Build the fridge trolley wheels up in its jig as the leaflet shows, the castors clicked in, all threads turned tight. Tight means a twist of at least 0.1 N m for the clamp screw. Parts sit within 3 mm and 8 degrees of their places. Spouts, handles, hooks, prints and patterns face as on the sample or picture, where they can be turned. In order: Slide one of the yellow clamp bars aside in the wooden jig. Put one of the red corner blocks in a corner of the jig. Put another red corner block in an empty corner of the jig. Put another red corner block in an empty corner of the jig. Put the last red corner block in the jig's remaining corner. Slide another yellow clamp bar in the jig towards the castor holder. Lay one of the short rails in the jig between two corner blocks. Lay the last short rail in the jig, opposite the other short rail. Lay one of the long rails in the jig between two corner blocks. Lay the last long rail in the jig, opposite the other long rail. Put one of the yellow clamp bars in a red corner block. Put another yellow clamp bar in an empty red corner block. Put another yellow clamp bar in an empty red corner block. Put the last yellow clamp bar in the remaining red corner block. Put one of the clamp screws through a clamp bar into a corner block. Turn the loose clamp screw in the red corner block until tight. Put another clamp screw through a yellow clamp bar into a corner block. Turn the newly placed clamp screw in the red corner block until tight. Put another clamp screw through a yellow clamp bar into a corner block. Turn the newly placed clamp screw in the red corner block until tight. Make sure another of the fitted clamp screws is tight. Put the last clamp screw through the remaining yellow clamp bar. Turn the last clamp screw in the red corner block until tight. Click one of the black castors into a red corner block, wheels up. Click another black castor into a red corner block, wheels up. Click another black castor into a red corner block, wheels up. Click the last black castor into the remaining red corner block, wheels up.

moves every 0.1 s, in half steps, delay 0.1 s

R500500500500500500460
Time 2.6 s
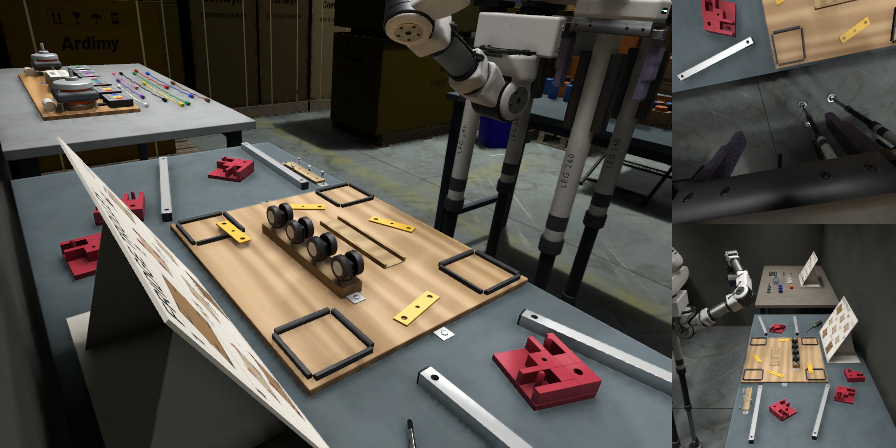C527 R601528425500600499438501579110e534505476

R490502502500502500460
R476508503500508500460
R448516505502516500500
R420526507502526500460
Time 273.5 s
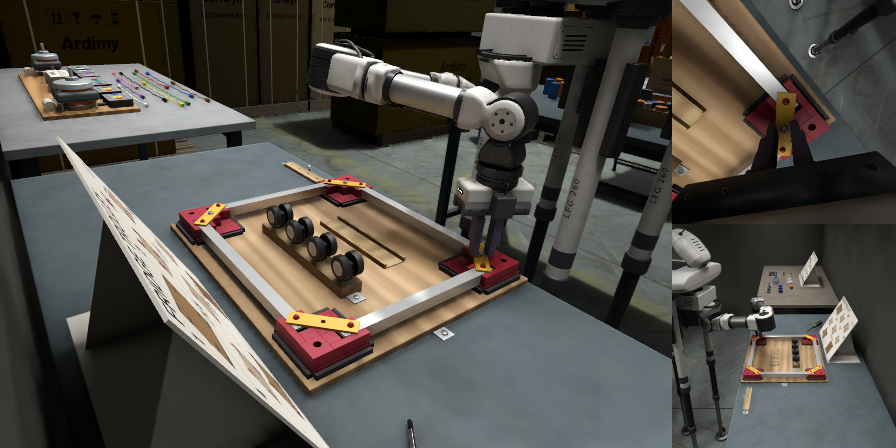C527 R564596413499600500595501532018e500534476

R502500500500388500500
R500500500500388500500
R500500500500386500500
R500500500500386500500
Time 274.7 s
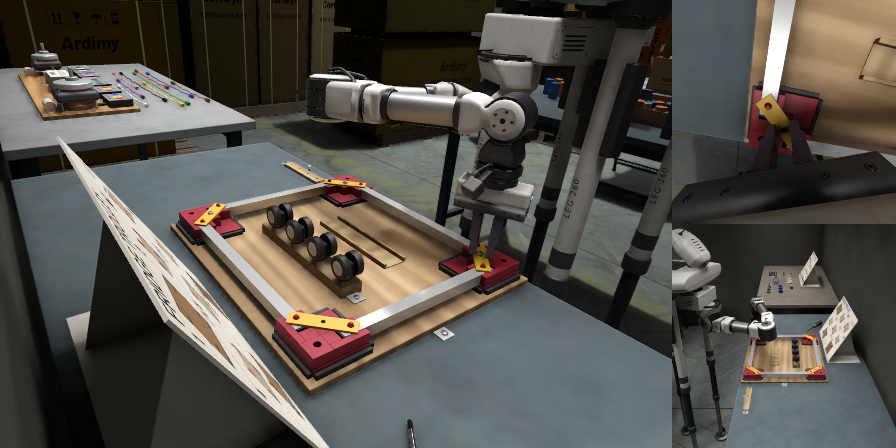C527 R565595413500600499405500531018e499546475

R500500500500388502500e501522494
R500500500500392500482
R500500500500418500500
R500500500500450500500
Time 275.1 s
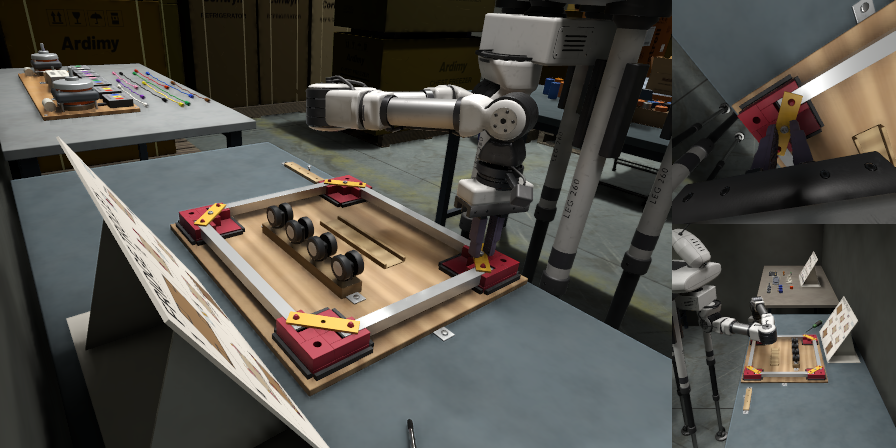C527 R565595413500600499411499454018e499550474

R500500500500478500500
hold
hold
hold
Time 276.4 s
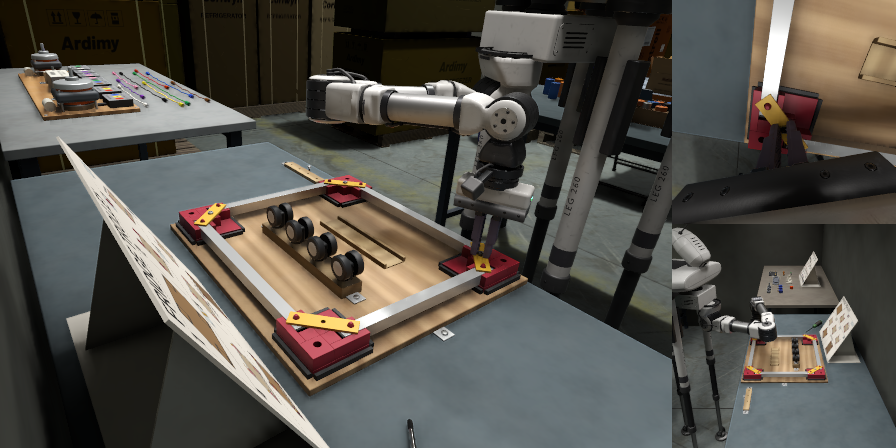C527 R565596413499600499426500567010e499545475

R500500500500614500500
R500500500500614500500
R500500500500612500500
R500500500500612500500
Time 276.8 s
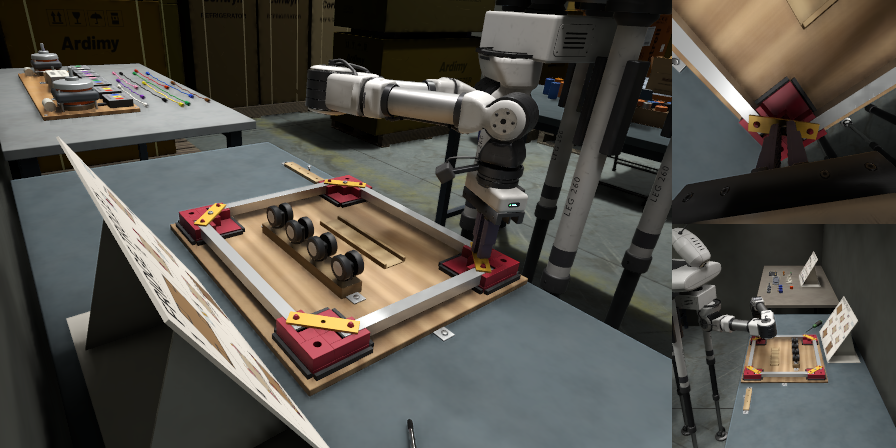C527 R565596413499600500500500600010e499540475

R500500500500614500500
R500500500500614500500
R500500500500614500500
R500500500500614500500e505480503
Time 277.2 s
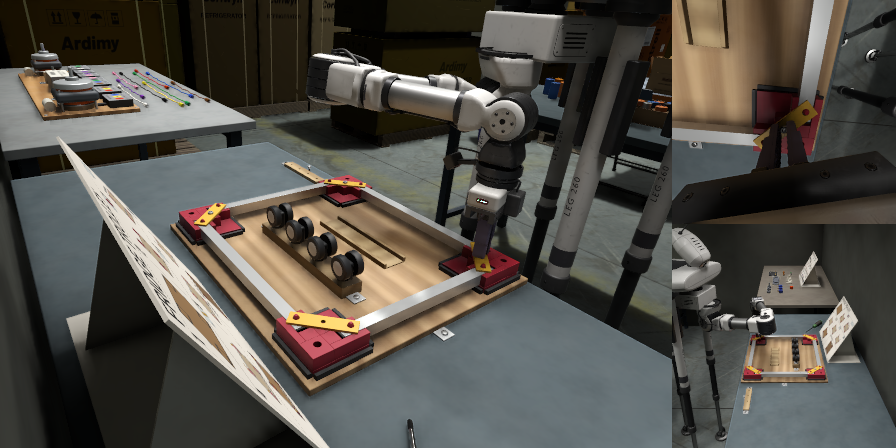C527 R565596413499600500574501567010e499535476

R500500500500612500500
R500500500500612500500
R500500500500614502500e502476502
R500500500500614502500
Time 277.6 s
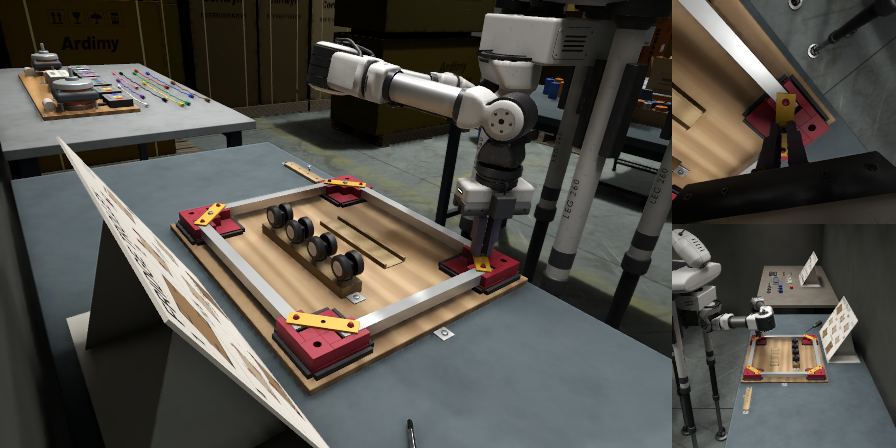C527 R565596413499600500600501490010e500530477

R500500500500612500500
R500500500500612500500
R500500500500614500500e508474500
R500500500500614502500
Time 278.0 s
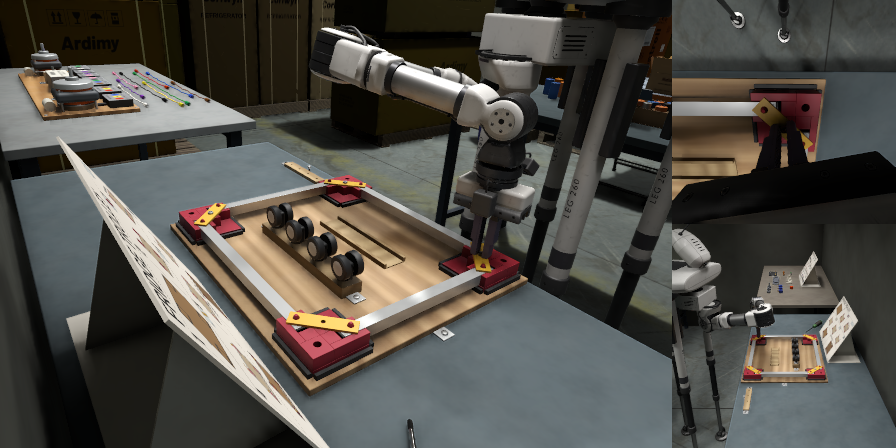C527 R565596413500600499560500420010e502524477

R498500500500614500500
R498500500500608500510e509472502
R498500500500580500508
R500500500500548500500
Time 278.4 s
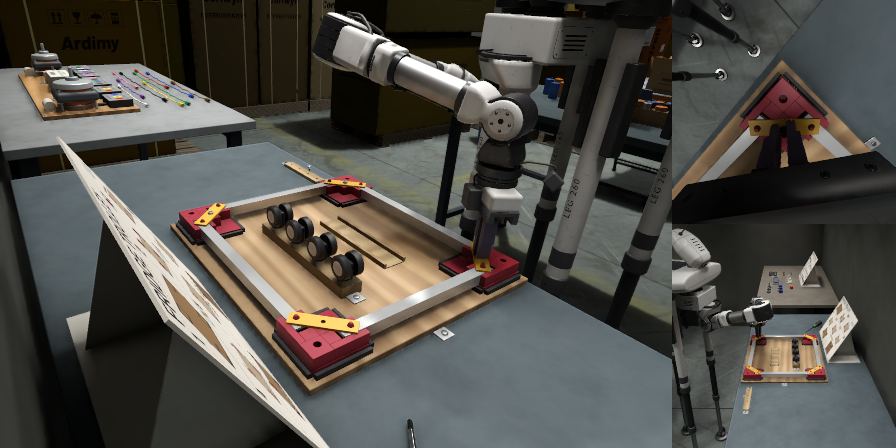C527 R565596413500600499491499400010e503519478

R500500500502522500500
R500500500502508500500
hold
hold
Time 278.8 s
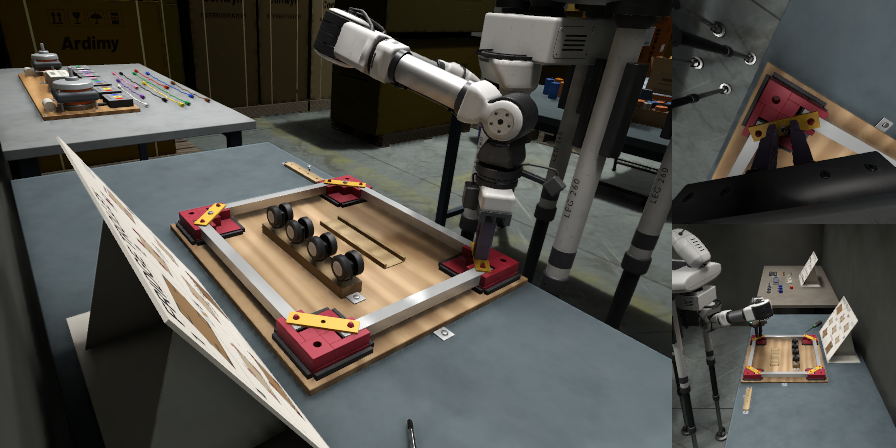C527 R565596413500600500480500402018e504518478

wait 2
R500500500500454500500
R500500500498406500500
R500500500498388500500
R500500500500388500500e489536498
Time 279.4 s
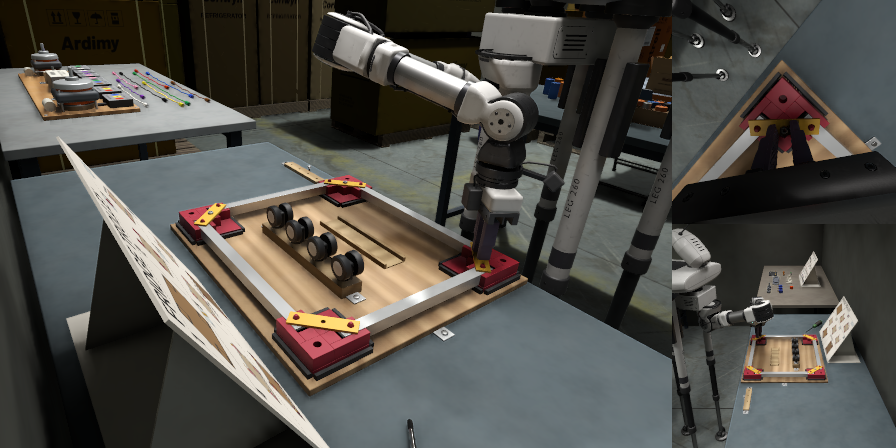C527 R565596413499600499524499403018e502522478

R500500500500386500500
R500500500500386500500
R500500500500386500500
R500500500500386500500
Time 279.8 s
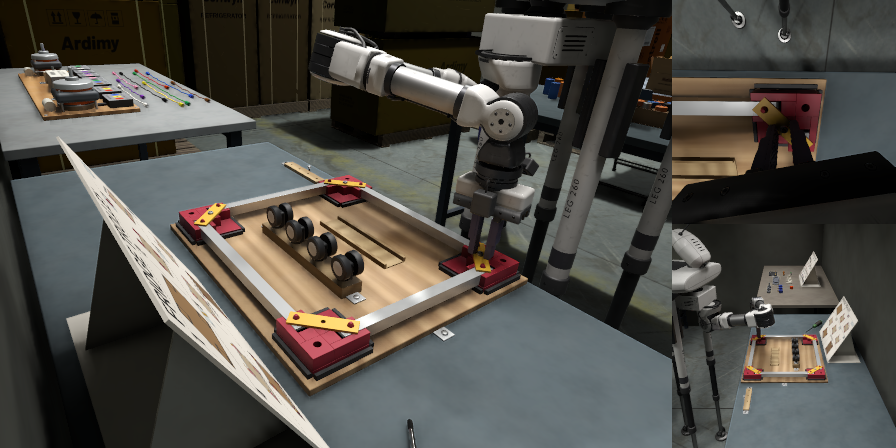C527 R565596413499600500588500452018e501529477

R500500498500388500500
R500500500500388500500
R502500500500386500500
R500500500500386500500e495530497
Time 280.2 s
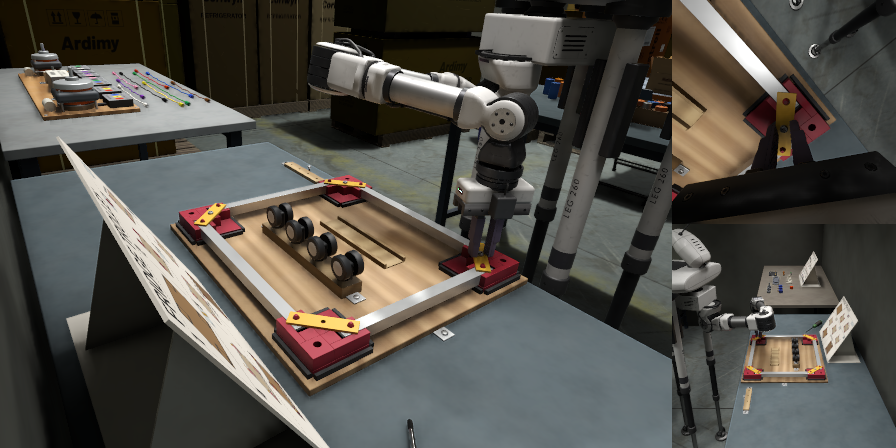C527 R565596413499600500595501532018e500533476

R500500500500386500500
R500500500500388500500
R500500500500388500500
R500500500500386500500
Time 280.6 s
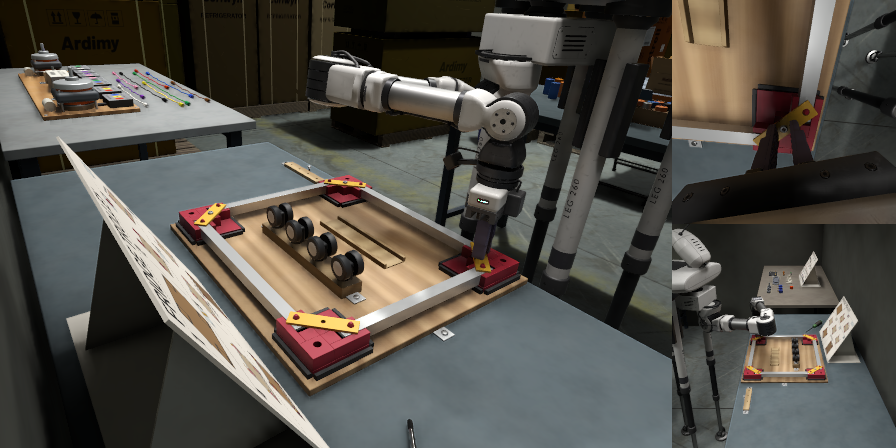C527 R565596413499600499540501592018e499539476

R500500500500386500500
R500500500500386500500
R500500500500388500500
R500500500500388500500e501522496
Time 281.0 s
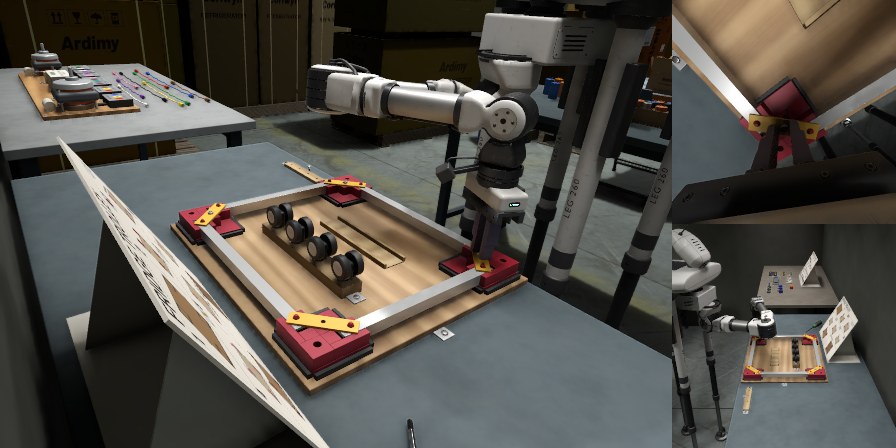C527 R565596413499600499459500591018e499543475

R500500500500386500500
R500500500502386500500
R500500500500388500500
R500500500500388500500
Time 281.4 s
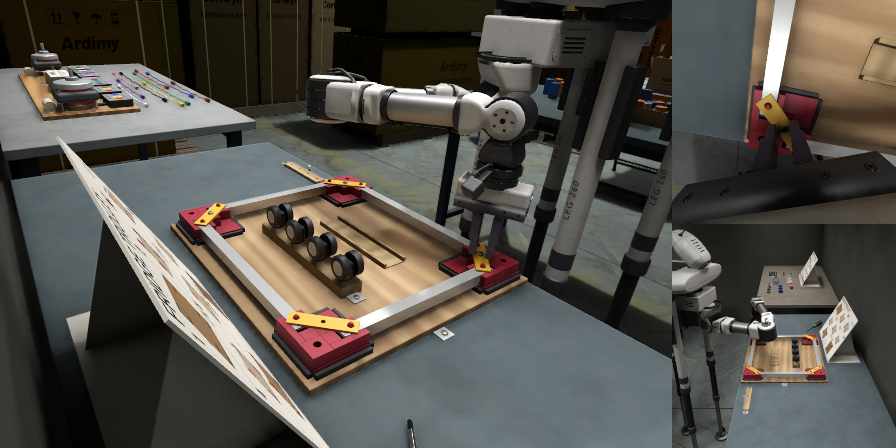C527 R565596413500600500405500531018e499547475

R500500500500386500500
R500500498500392500482
R500500500500420500500
R500500500500450502500
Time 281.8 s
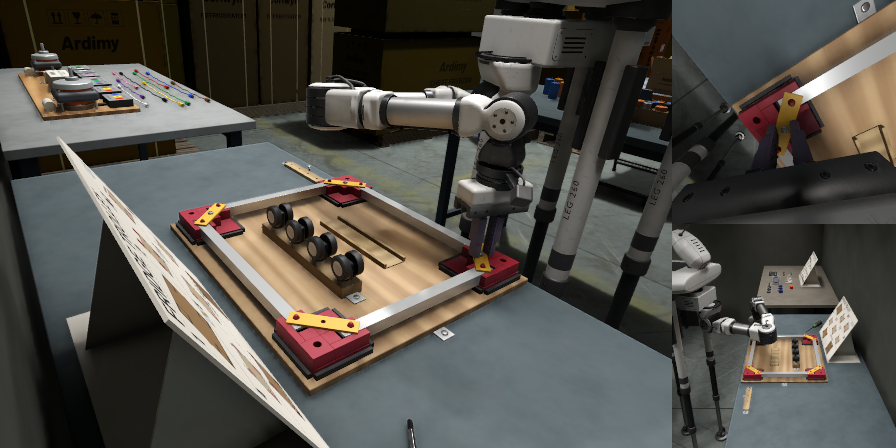C527 R565596413500600499411500455018e499550474

R500500500500476500500
hold
R500500500500500500500
hold
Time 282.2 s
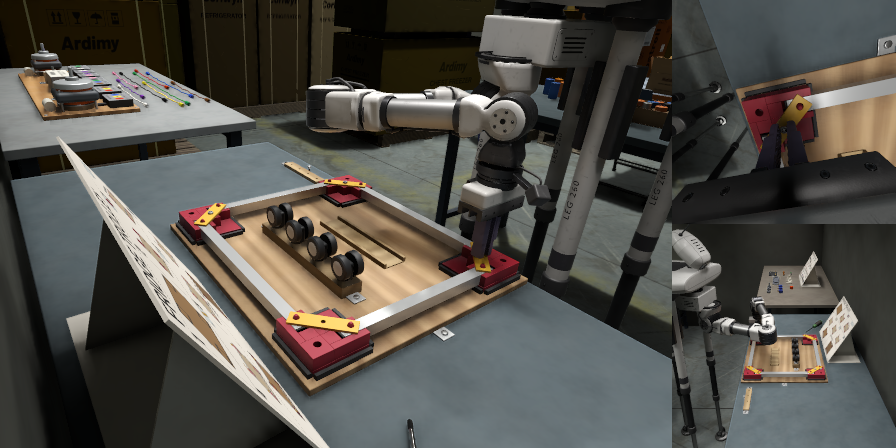C527 R565596413500600499419499441010e499550474

hold
hold
R500500500500546500500
R500500500500592500500e498490502
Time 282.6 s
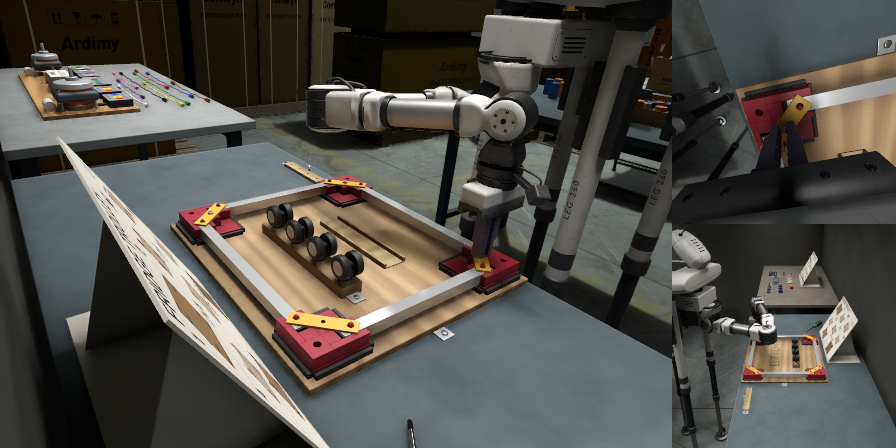C527 R565596413499600500412499452010e499549474

R500500500500612500500
R500500500500614500500
R500500500500614500500e500486502
R500500500500614500500
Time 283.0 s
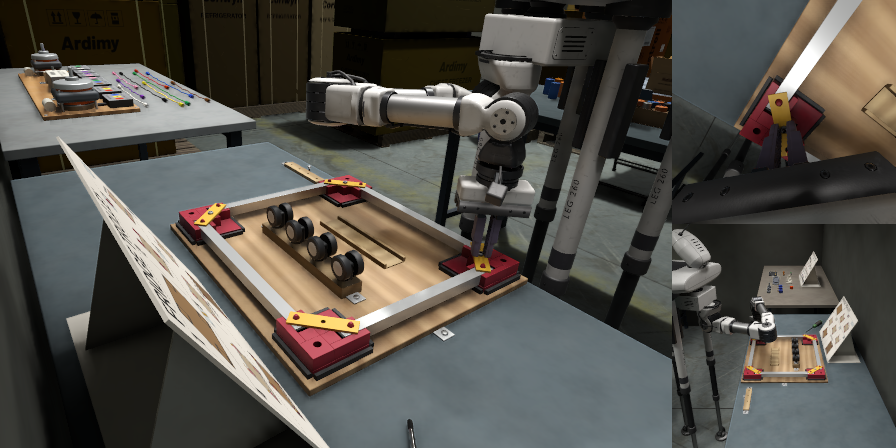C527 R565596413499600499405499532010e499546475

R500500500500612500500
R500500500500612500500e500484502
R500500500500614500500
R502500500500614500500
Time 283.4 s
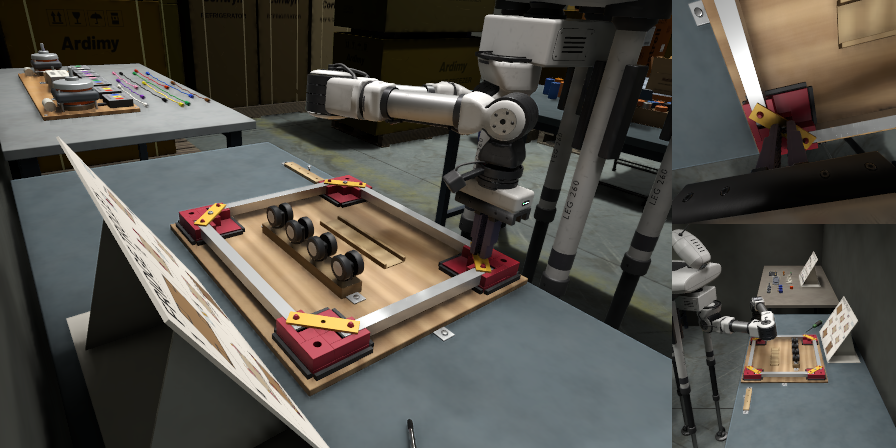C527 R564596413499600500460500591010e499542475

R502500500500614500500e500482502
R500500500500614500500
R500500500500612500500
R500500500500612500500e501484504
